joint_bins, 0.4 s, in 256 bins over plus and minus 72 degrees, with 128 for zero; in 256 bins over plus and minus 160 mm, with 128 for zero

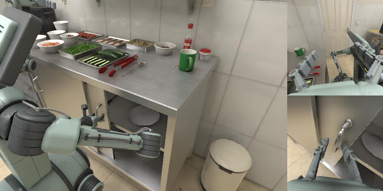R joints 57 36 -107 130 -18 -72 -90, 461 31 628, 79 42 -45, 47 -88 0, 44. L joints 71 37 -2 111 -48 80 5, 351 112 1209, -13 -99 -7, -98 12 17, 116. Torso joints 205. Camera -22 -610 1273, 70 46 -55, 55 -83 1

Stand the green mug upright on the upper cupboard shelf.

128 129 128 130 127 127 128 100 128 128 128 128 128 128 128 255 128
